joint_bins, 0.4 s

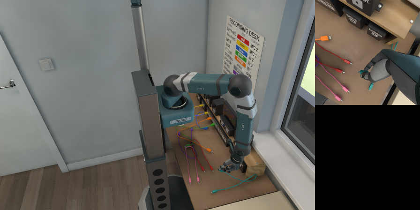R joints 47 67 109 17 -37, 256 -223 87, -71 24 -66, 68 -3 -74, 0, tips 16 36 124, 16 59 126, 7 45 63. Torso joints 804. Base. Camera -178 -996 1219, 11 79 -60, 97 -21 -9

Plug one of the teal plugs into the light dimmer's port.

127 119 149 90 178 1 128 128 128 128 128 128 128 128 128 128 128 128 128
